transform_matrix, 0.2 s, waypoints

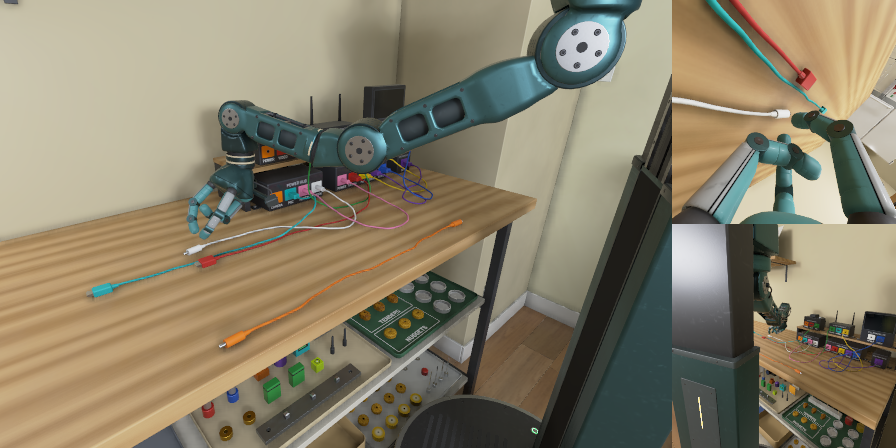R 665 183 39, 17 69 -71, 17 69 71, 28, tips 0 29 106, 17 10 153, -16 10 152. Base. Camera 137 683 370, 38 -82 -42, -90 -43 1
matrix: -0.969 0.175 0.175 0.665 0.247 0.685 0.685 0.183 0.000 0.707 -0.707 0.039; gripper: 0.028; thumb: 0.000 0.029 0.106; index: 0.017 0.010 0.153; middle: -0.016 0.010 0.152
base: 0.000 0.000 0.000

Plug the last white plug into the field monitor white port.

matrix: -0.969 0.175 0.174 0.667 0.247 0.685 0.685 0.188 0.001 0.707 -0.707 0.019; gripper: 0.029; index: 0.018 0.010 0.153; middle: -0.017 0.009 0.152
base: 0.000 0.000 0.001
